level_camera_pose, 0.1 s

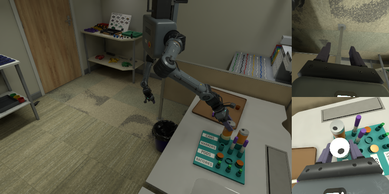R 548 710 779, 62 70 -35, -48 0 -87, 53. L 116 1141 1623, 32 87 39, -77 0 63, 60. Base. Camera 1581, 2 56 83, 100 -4 0
R637678445562570465452500413053 L529785656532587539423500563060 B500500500

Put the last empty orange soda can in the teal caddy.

R637682445562570466452500413050
